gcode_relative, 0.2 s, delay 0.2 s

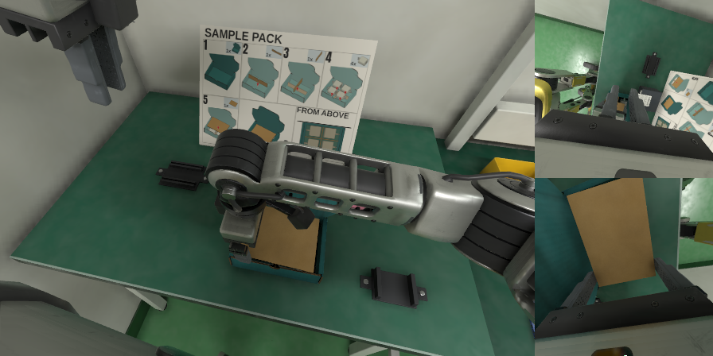R 321 115 106, 14 1 -99, -99 -9 -14, 101. L 308 268 372, -1 21 -98, 100 9 1, 19. Base. Head 17 52. Camera 112 22 535, 59 18 -78, 30 -96 0

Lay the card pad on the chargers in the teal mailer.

T1 G91 G1 X6.6 Y0.2 Z-13.7 A0.0 B0.0 C0.0 S98.7
